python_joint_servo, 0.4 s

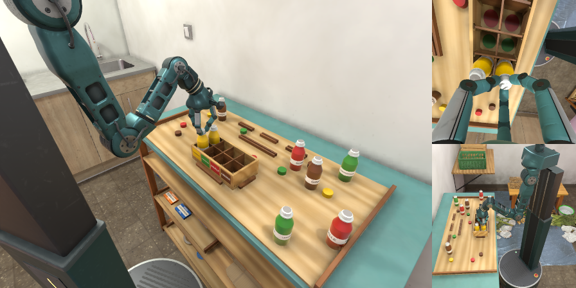R joints 22 4 127 -17 -94 -159, 389 -158 146, 0 1 -100, -64 76 1, 18, tips 0 -16 153, 17 10 152, -15 8 152. Torso joints 837. Base. Camera -266 -475 577, 76 31 -57, 35 -94 -4
arm.servo_j([0.391, 0.065, 2.222, -0.293, -1.648, -2.779])
arm.gripper.move(0.018)
arm.move_thumb(0.000, -0.016, 0.153)
arm.move_index(0.017, 0.010, 0.152)
arm.move_middle(-0.015, 0.008, 0.152)
torso.move(0.837)
base.move(0.000, 0.000, 0.000)

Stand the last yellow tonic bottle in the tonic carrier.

arm.servo_j([0.394, 0.053, 2.210, -0.291, -1.621, -2.774])
arm.gripper.move(0.003)
arm.move_thumb(0.000, 0.001, 0.144)
arm.move_index(-0.004, -0.003, 0.139)
arm.move_middle(0.005, -0.002, 0.140)
